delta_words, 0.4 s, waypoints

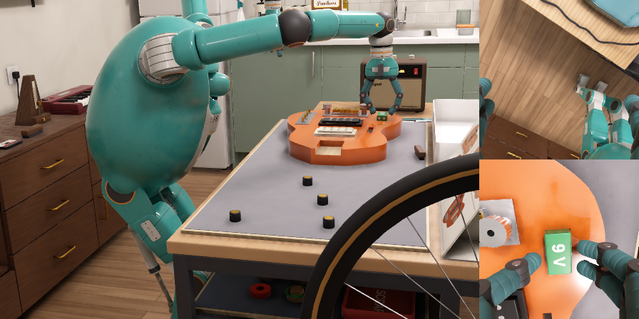R 389 384 1705, 3 100 -2, 96 -4 -28, 35, tips 0 -26 145, 12 26 147, -12 25 147. L 112 270 2228, 0 100 0, 22 0 -98, 126, tips 0 75 145, 12 -74 147, -12 -74 147. Base. Camera 1324, -1 29 96, 100 4 0

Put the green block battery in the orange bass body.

R left 1 up 4 tipaway 0 close 13t500506500i500492500m500492500 L up 1 tipaway 0 B500500501
